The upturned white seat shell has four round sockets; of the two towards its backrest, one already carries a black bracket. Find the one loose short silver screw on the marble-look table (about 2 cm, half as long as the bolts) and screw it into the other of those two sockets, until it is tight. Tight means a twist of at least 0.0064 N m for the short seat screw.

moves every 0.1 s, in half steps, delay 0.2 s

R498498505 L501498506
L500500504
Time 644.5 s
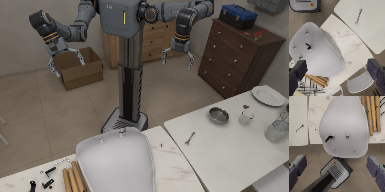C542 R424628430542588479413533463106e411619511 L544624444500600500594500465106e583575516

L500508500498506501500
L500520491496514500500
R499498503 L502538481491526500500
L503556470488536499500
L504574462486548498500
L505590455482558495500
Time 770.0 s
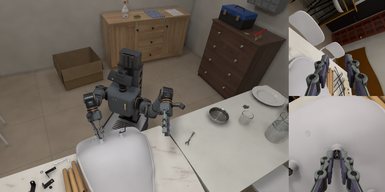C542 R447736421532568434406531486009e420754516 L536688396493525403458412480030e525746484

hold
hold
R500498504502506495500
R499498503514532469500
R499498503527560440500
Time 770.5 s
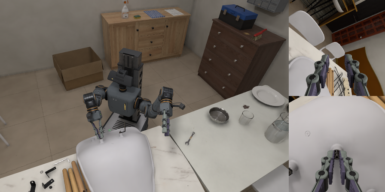C542 R447736421532568434406532487009e420754516 L536688396493525403458412480030e525746484

R499498503537582420500
R500498504540590412500
R500498504541592409500
R500498504541592409500
R502496504542592408500
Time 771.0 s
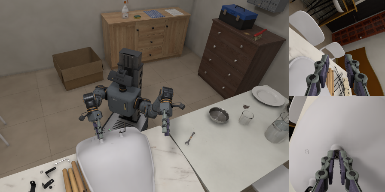C542 R447736421532568434437567539009e420755516 L536688396493525403458412480030e525746484

R501496502542592408500
R501496502542592408500
R501496502541592409500
R501496502541592409500
R501496502541592409500
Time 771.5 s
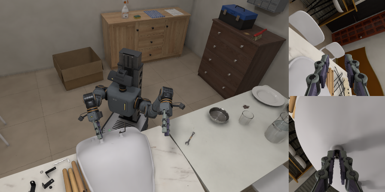C542 R446737421532568434529559576009e420755516 L536688396493525403458412480030e525746484

R501494502541592409500
R501494502541592409500
R501494502541592409500
R500494500541594409500
R498494501541594409500
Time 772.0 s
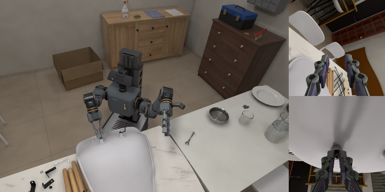C542 R447737421532569435592494538009e420755516 L536688396493525403458412480030e525746484

R498494501541594409500
R498496501539592410500
R498496501539592410500
R498496501539594410500
R498496501541594409500
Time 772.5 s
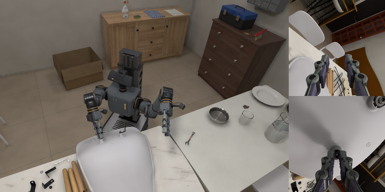C542 R447737421532569435567435464009e421754516 L536688396493525403458412480030e525746484

R498496501541594409500
R498496501541592409500
R496496502541592409500
R496496502541594409500
R496498502541594409500
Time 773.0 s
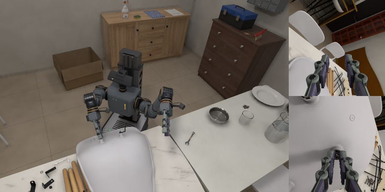C542 R447737421532569435477439424009e421754516 L536688396493525403458412480030e525746484

R497498504539588415500
R497498504526562439500
R497498504514532469500
hold
hold
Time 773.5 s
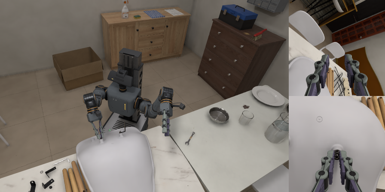C542 R447737421532568434414492450009e420755516 L536688396493525403458412480030e525746484

hold
R499498503500500500507
hold
hold
hold
R500498504497494504500
